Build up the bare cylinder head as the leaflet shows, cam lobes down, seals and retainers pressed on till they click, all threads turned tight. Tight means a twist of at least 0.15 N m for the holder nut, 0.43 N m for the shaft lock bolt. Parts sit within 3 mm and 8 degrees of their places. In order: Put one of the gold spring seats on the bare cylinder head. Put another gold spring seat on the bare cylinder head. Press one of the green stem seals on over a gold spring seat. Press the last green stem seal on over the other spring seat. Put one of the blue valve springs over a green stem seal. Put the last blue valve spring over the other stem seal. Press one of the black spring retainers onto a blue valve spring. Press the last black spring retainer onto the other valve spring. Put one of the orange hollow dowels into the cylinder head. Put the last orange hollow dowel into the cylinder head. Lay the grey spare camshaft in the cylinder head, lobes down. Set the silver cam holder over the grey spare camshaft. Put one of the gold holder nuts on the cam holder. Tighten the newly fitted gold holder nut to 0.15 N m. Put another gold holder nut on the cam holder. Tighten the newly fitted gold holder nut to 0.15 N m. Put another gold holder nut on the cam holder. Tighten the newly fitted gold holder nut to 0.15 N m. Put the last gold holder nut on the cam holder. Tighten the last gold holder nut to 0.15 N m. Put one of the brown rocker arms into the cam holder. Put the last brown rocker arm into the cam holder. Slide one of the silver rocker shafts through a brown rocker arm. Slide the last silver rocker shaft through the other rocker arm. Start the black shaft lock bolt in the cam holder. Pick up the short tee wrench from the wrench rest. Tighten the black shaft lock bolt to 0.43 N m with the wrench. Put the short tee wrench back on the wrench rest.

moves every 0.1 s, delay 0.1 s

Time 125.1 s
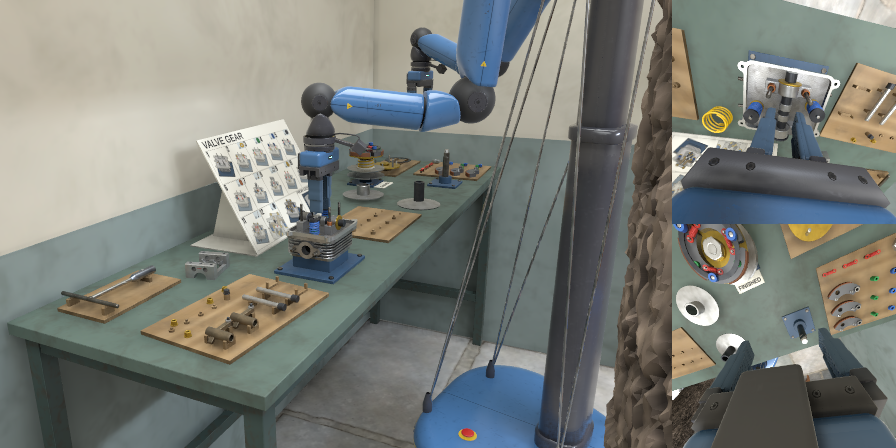C517 R568557761500600500560500580094e610514696 L488586562500600500457500410025e568529567

L500483499
hold
L500499500
hold
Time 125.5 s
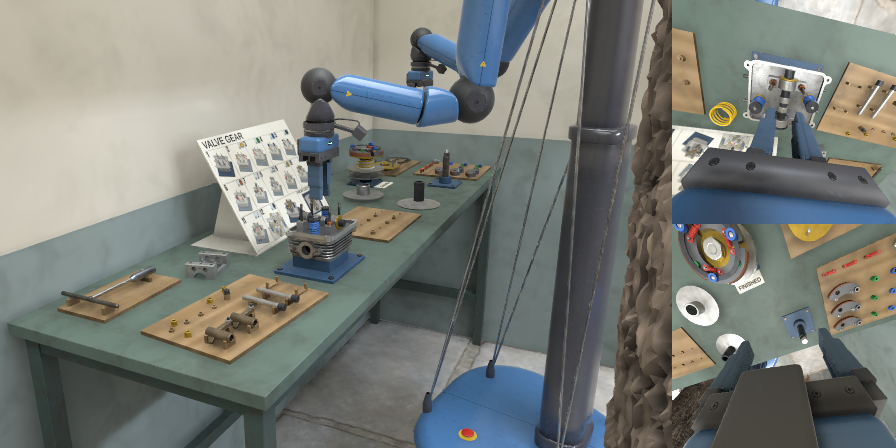C517 R568557761500600500560500580094e610514696 L488581562500600500457500410025e568529567

hold
B500503500
B500510500
B500519500
B500529500
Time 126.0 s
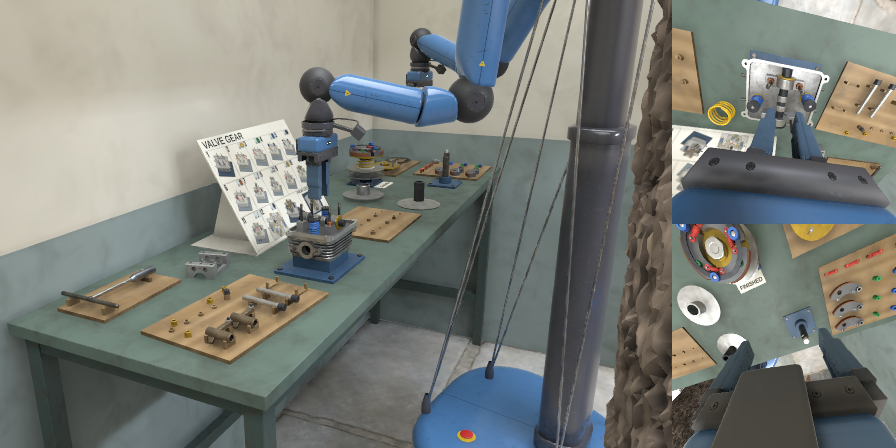C517 R567558760500600500560500580094e609514694 L487580561500600499457499410025e567529566

B500538500
B500545500
L498501497 B500550500
B500553500
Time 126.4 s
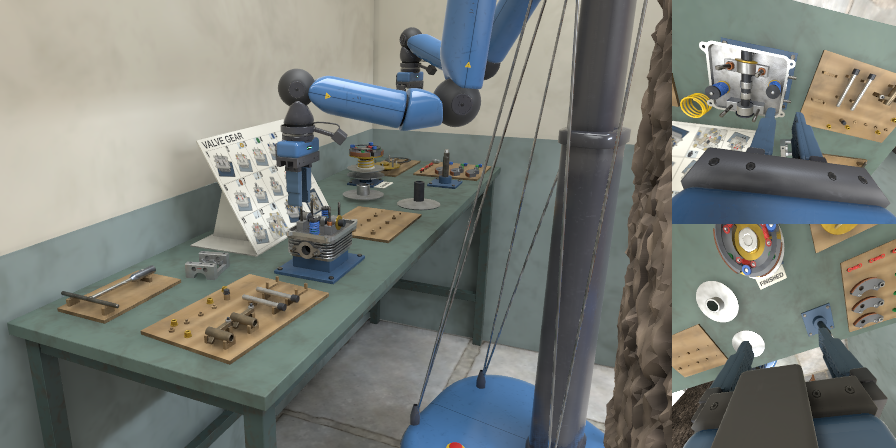C517 R556557745500600500560500580094e600514682 L476581546500600500457500410025e557529553

B500555500
B500554500
B501551500
B501547500
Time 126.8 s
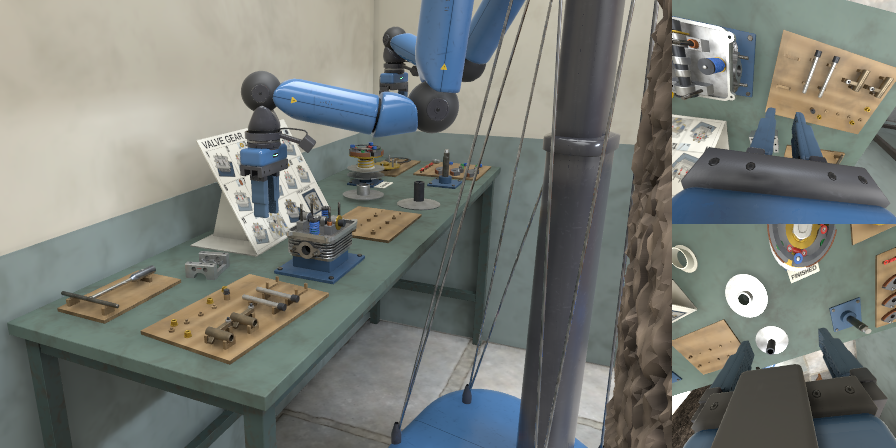C517 R541557726500600500560500580094e585514662 L461581526500600500457500410025e543529533

B500542500
B500535500
B500526500
B500517500
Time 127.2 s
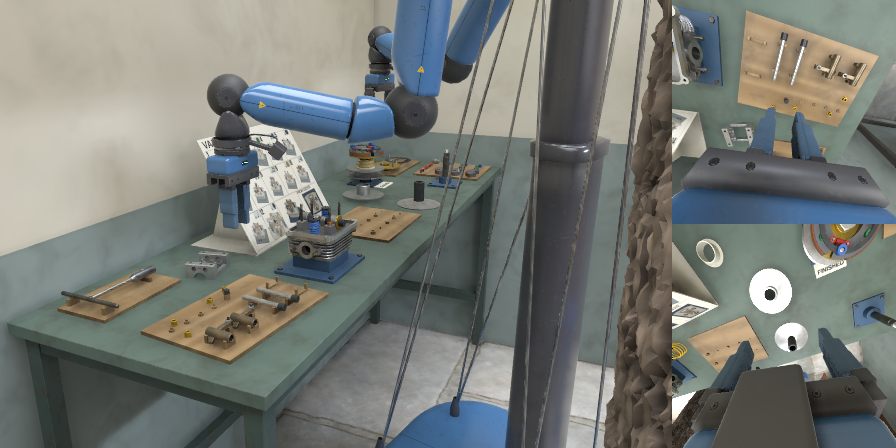C517 R530557711500600500560500580094e574514647 L450581512500600500457500410025e531529518

hold
hold
hold
hold
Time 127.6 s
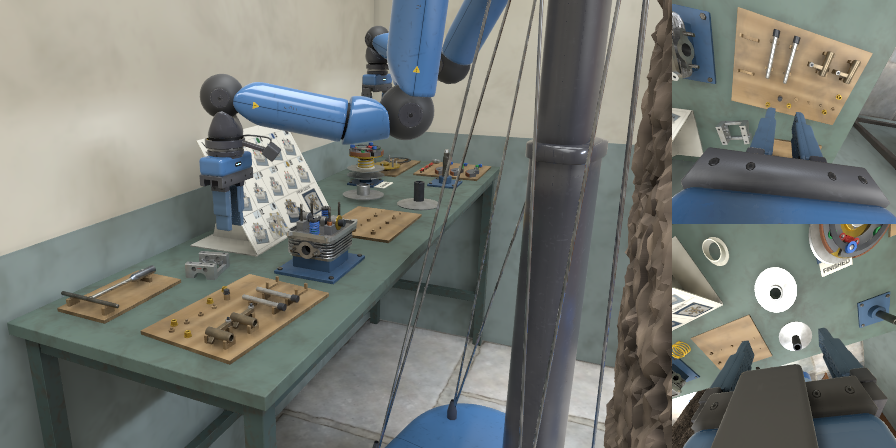C517 R528557709500600500560500580094e571514643 L449581510500600500457500410025e528529515

hold
hold
L494506507500499500540 B500500500
L489511519500497500540
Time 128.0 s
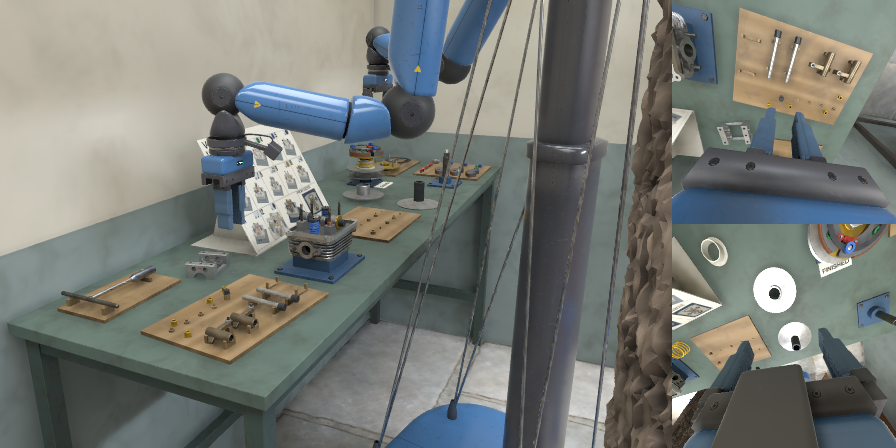C517 R529557709500600500560500580094e571514644 L449581511500600500457500410025e529529515

L485515530500495500540
L481520538500494500540
L477523542500493500540
L476524543501493500540
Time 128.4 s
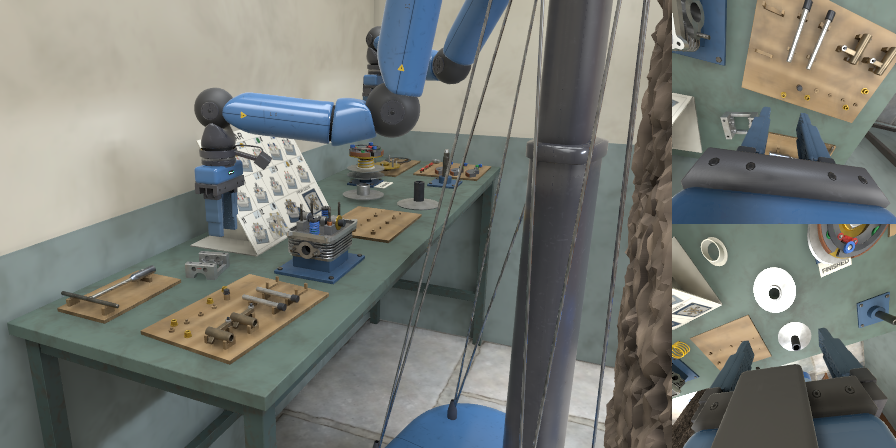C517 R529557710500600500560500580094e571514644 L441589525500600499464499407045e522529516

L475524542501493500540
L476523542501493500527
L478522540501494501500
L481521535501495501500
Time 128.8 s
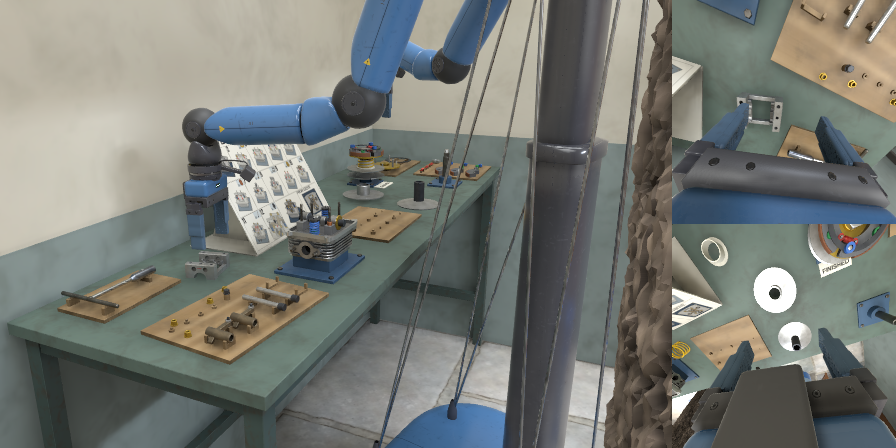C517 R529557709500600500560500580094e571514644 L431600544501600500474500403094e508525522

L487518524501496501500
L494515512
L498510504500499500500
hold
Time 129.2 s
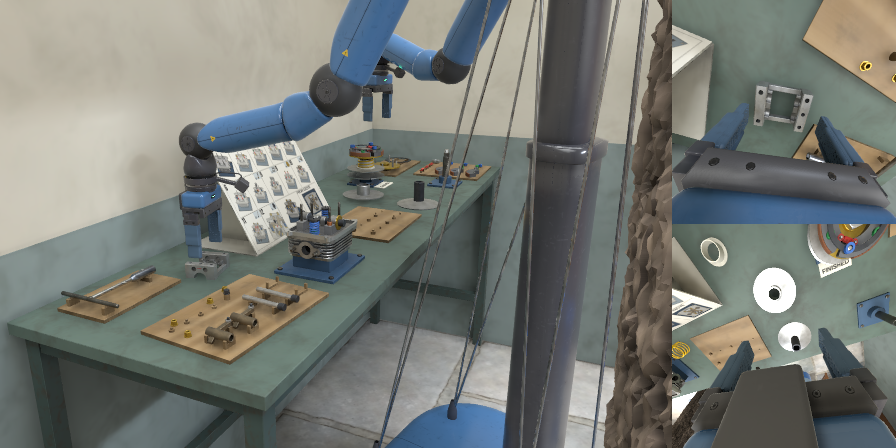C517 R529558710500600500560500580094e571514644 L426608553500600500479500402094e497521528

hold
L500500500
hold
L500500500
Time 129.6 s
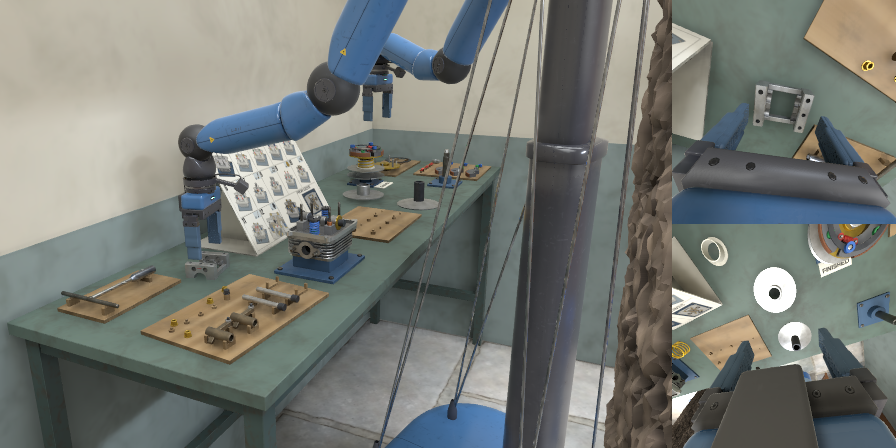C517 R529557710500600500560500580094e571514644 L426608553500600500479500402094e496520529

hold
hold
L502510501
L503519502501501500500
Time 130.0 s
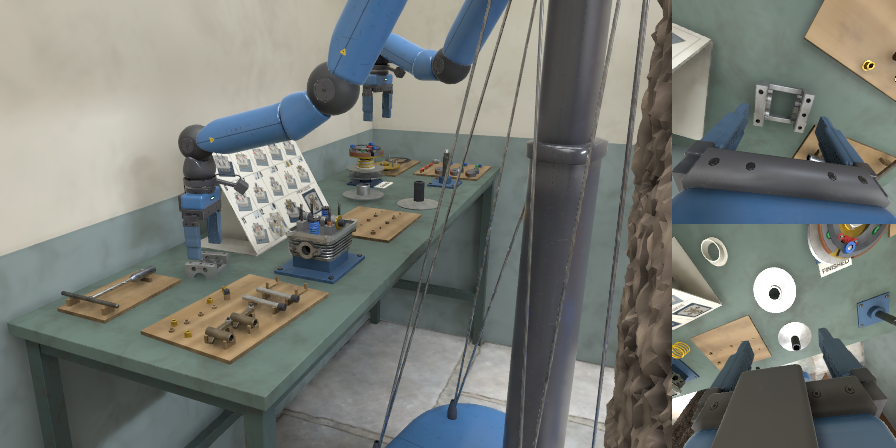C517 R529557710500600500560500580094e571514644 L426609553500600500479500402094e496520529

L502517502
L500511501
L500506500
L500501500
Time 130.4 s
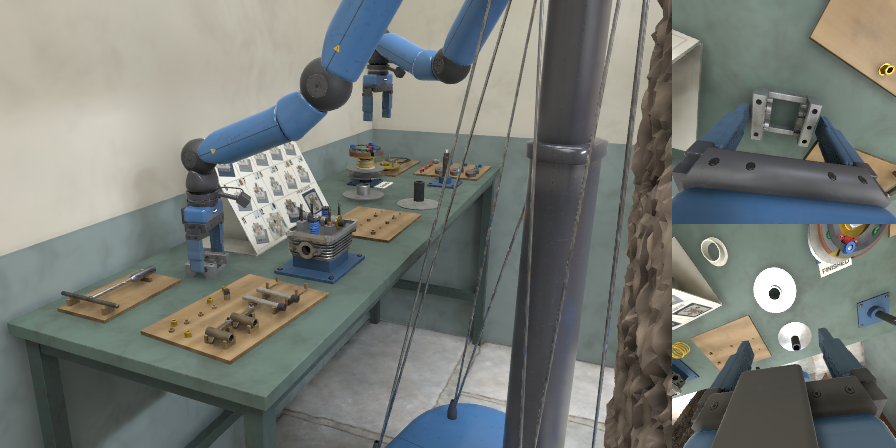C517 R529557710500600500560500580094e571514644 L427616554500600501478501402094e493518530

hold
hold
hold
hold
L500500501
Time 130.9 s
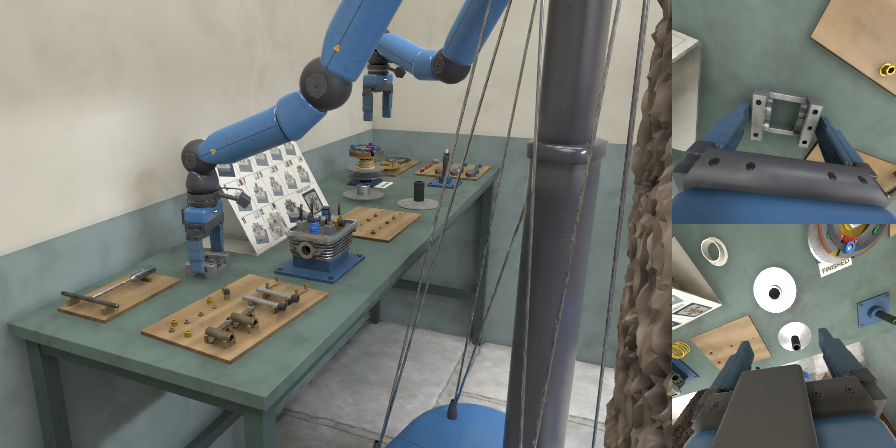C517 R529557710500600500560500580094e571514644 L427615554500600501478501402094e493518530

L499500501
hold
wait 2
L501500500500500500460
L501500500500500500460
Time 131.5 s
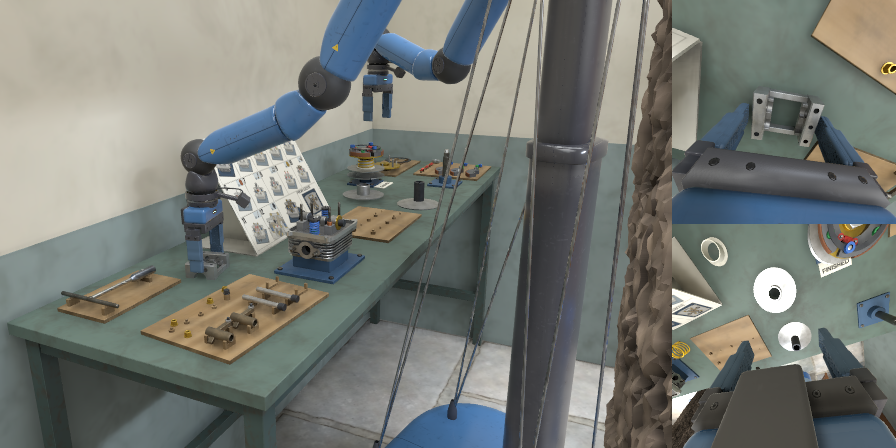C517 R529557710500600500560500580094e571514644 L426616554500600501478501402094e492518530

L500500500500500500460
L500500500500500500460
L500500500500500500490
L500500500500500500490
L500492500500500500490
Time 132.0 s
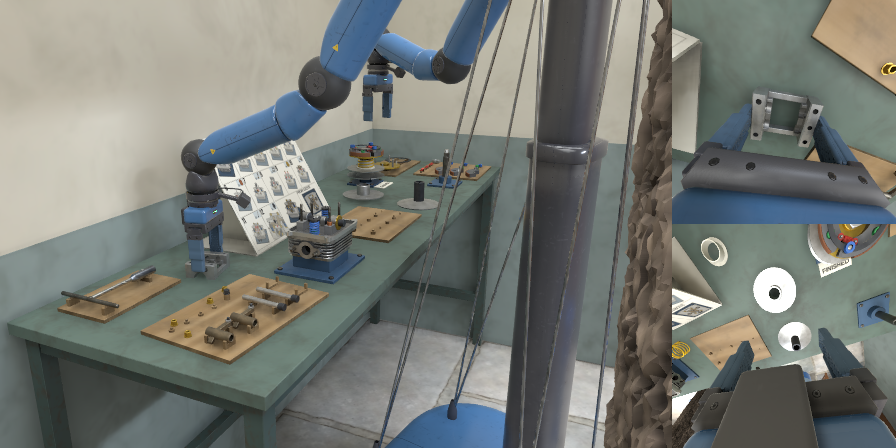C517 R529557710500600500560500580094e571514644 L427616554500600501478501402084e492518530

L500479500
L502467500500498500500
L508459500500496500500
L517456502500490500500
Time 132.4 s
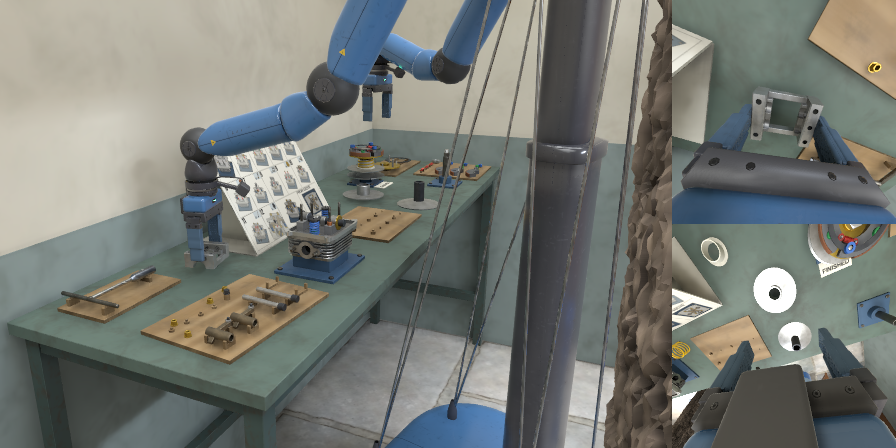C517 R528557710500600500560500580094e571514644 L427607554500600501480501402084e497521529

L529458504500482500500
L538459505500477500500
L543458505500473499500
L548462506500469499500
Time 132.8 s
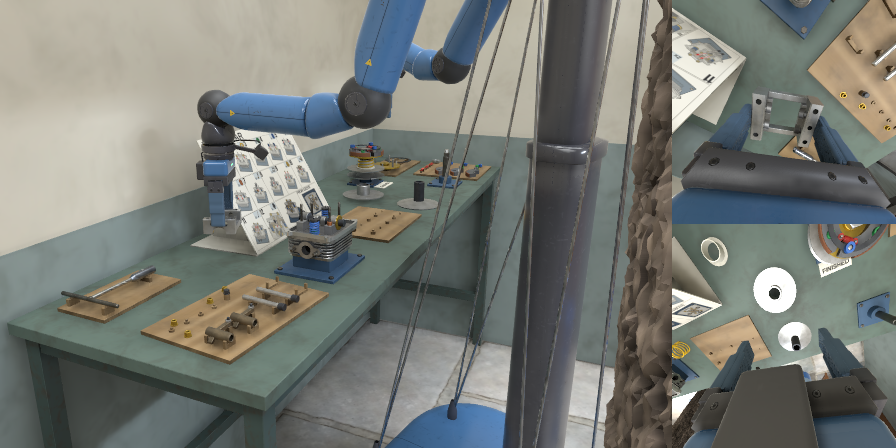C517 R529557710500600500560500580094e571514644 L438588556499600501504501400084e513526524

L554472507500466499500
L559483508500464499500
L562492509500462499500
L559498508500462499500
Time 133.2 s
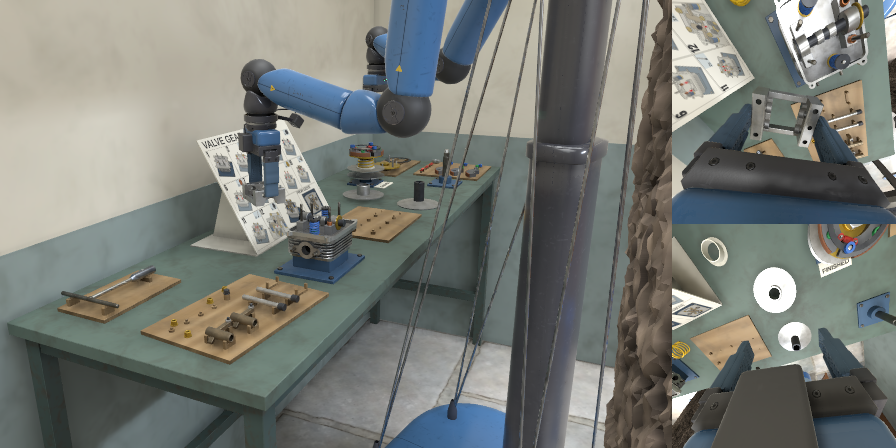C517 R529557710500600500560500580094e571514644 L462575558499600500552501415084e530529518

L554500507500466499500
L542503506501474499500
L525507503501484499500
L512508502500491499500
